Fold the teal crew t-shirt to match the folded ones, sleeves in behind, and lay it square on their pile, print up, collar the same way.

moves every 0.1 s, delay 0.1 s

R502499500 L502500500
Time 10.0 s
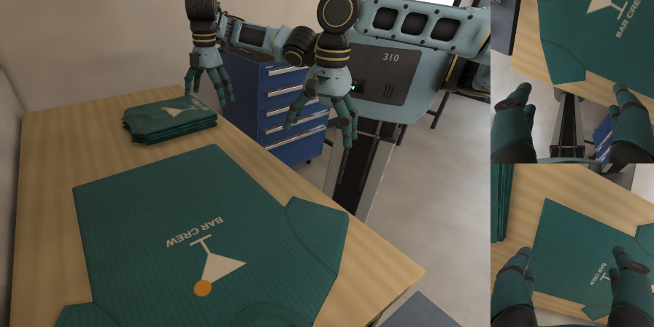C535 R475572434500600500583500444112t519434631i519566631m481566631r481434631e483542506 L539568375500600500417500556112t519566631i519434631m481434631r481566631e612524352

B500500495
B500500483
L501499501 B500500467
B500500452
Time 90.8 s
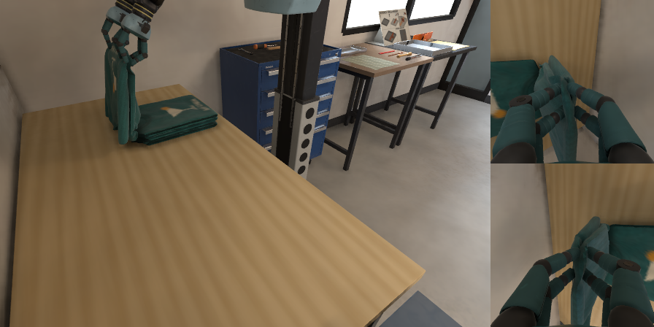C535 R374557522453583470569556545004t518505629i519524629m481518630r481499630e426489607 L404558476453583470431444455003t520500629i519480630m481487628r481507627e496480468

R520518511 L520518511e501509494
R521518512501500499500 L521518511e501511493
R521518512 L521518512501500499500e501510494
R521518512501500498500 L522518512501500499500e500507497
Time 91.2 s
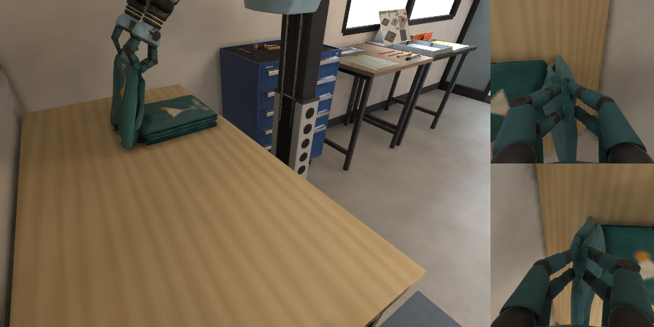C535 R379563525454584471570555546004t518505629i519524629m481518630r481499630e427491610 L409564480454584470430445455003t520500629i519480630m481487628r481507627e496482466

R521519512 L522518512501500498500e499505500
R521519513501500498500 L522519512501500498500
R522520513501500498500 L522520513501500498500
R522520513501500498500e502504506 L522520513501500498500
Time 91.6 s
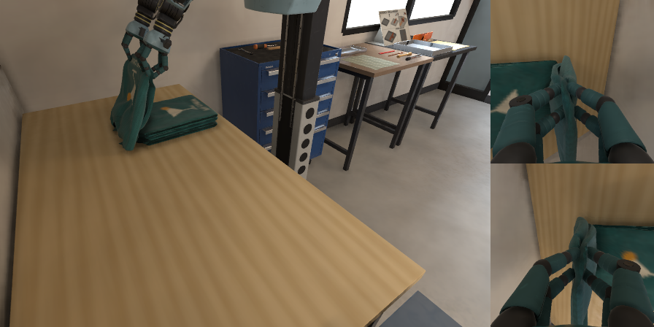C535 R387570530456585472571553546004t518505629i519524629m481518630r481499630e428493614 L417571485456585471429447454003t520500629i519480630m481487628r481507627e496483465

R522520513501500498500 L522520512501500498500
R522520512501500498500 L522520512502500498500e500513497
R522520512501501498500 L522520513502500498500e501516495
R521521513502501498500 L521520513502500498500e501519495
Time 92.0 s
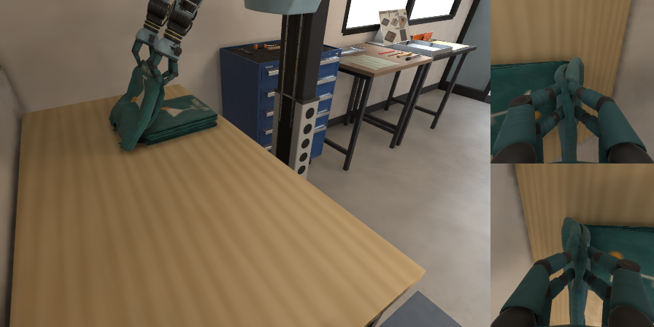C535 R394577534458586472572550547004t518505628i519524629m481518630r481499630e429495617 L424578489458586473428449453003t520499629i519480630m481487628r481507627e496485465

R521521513502500497500 L521521512501501497500e499515500
R521520513502500497500 L521521512502500497500
R522520512502500497500 L522520513
R521520512 L522520513502500498500
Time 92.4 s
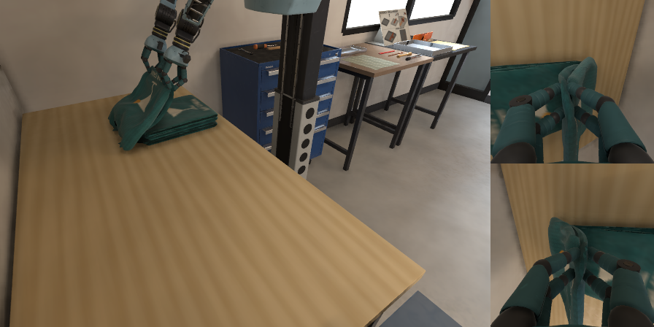C535 R400585539460588474574547548004t518505628i519524629m481518630r481499630e430498619 L430585493460588474426453452003t520499629i519480630m481487628r481507627e496490464

R521520512501500498500 L521520512501501498500
R521520512501500497500 L521520512502501497500
R520519512502500497500 L520519511502500497500e500517501
R520519512502500497500 L521519511502500497500e503521497
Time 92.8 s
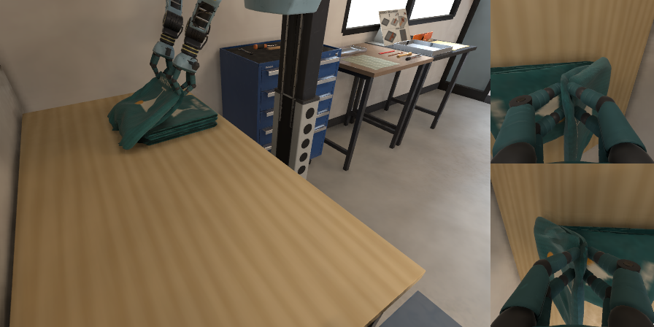C535 R407592543463590476575544549004t518505628i519525629m481518630r481499630e431500620 L437592498462590476425456452003t520499629i519480630m481487628r481507627e496494465

R520519512 L520519511e503521498
R520519511501500498500 L520519511501500498500
R519518511501501498500 L519518511501500498500
R518517511502501497500 L519518511502500498500
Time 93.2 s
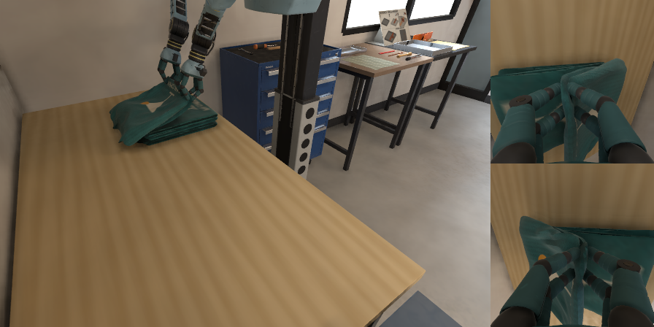C535 R412598546465591477576542550004t518505628i519525629m481518630r481499630e431503621 L443598501465591477424458451003t520499629i519480630m481487628r481507627e496501464

R517517510 L518517511502500498500
R518517510501500498500e500505498 L518517510502500498500
R517516510501500498500 L517516509501500498500
R517515510501500498500 L517515509501501498500
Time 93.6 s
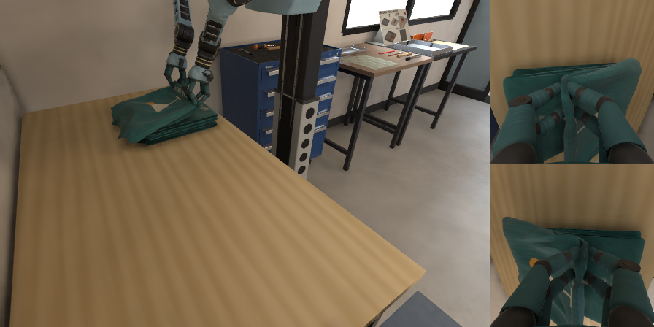C535 R419605551467592479577539550004t518505628i519525629m481518630r481499630e432506621 L449605505467592479423461450003t520499629i519480630m481487628r481507627e497505466

R517514509502500498500 L516514510501500498500
R516514509e505512504 L516513510501500498500e503515503
R516513509501500498500 L515513509501500498500e506518500
R515512509501500498500 L515512508e506517499
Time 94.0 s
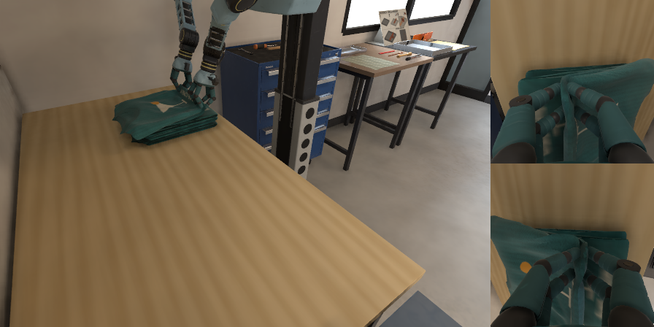C535 R424610554469593481578536551004t518505628i519525629m481518630r481499630e433508621 L454610509470593480422464449003t520499629i519480630m481487628r481507627e497509467

R515511508501500498500 L515511508501500499500
R514510508 L515510508501500499500
R513509508501500499500 L514509508501500499500
R513508508501501498500 L513509507501500499500
